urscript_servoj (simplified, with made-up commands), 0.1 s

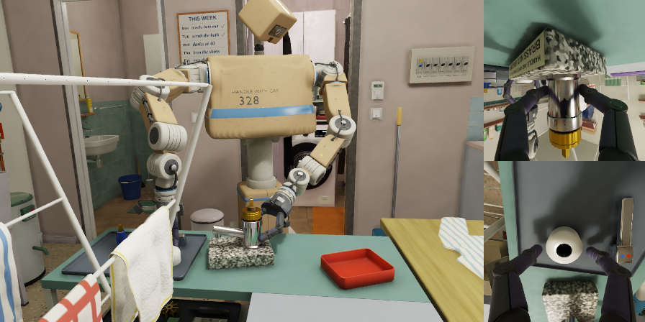R joints 82 28 -123 56 -55 14 -44, 463 -368 34, 0 0 -100, -98 22 0, 71, tips 0 -44 146, 0 44 147. L joints 47 -5 -97 50 9 -9 -30, 479 -144 60, 54 -72 -42, 80 60 0, 44, tips 0 29 146, 0 -31 146. Torso joints 610. Base. Camera 1307 -333 448, -96 19 -21, 20 98 -3
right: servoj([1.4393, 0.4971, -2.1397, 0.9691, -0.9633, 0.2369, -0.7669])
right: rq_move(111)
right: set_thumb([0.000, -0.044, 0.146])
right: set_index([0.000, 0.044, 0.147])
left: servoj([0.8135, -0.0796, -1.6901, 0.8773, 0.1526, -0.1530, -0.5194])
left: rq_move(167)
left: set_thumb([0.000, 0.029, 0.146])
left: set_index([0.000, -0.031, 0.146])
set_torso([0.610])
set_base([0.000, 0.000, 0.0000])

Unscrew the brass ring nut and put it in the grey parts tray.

right: servoj([1.4916, 0.5541, -2.0352, 1.0520, -1.0842, 0.1811, -0.5101])
right: rq_move(128)
right: set_thumb([0.000, -0.040, 0.146])
right: set_index([0.000, 0.039, 0.147])
left: servoj([0.8097, -0.0852, -1.6924, 0.8648, 0.1490, -0.1489, -0.5194])
left: rq_move(196)
left: set_thumb([0.000, -0.003, 0.132])
left: set_index([0.000, 0.016, 0.123])
set_base([0.000, 0.000, -0.0004])
